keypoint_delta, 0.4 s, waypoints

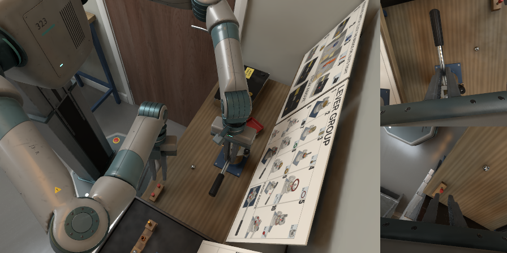R -106 808 338, 0 95 -32, 100 0 -1, 24. L 139 774 391, 6 99 -11, -88 10 47, 13. Base. Camera 903, 0 83 56, 100 0 0

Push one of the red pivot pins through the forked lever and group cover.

R491549493502499494502499497 L500499500511499493489502505 B500500500
